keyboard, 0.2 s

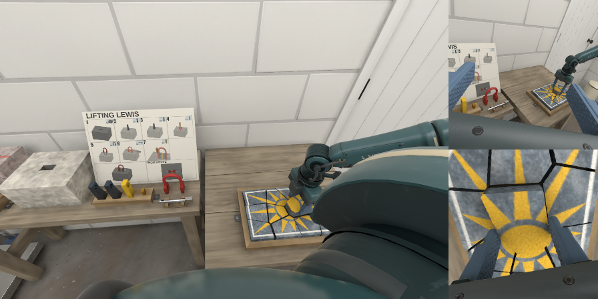R 245 538 330, 0 100 -1, 22 -1 -97, 58. L -391 151 43, 59 9 80, 80 -4 -59, 110. Base. Head -32 42. Camera 1374, 0 67 74, 100 0 0

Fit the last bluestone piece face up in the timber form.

R> f5 x10
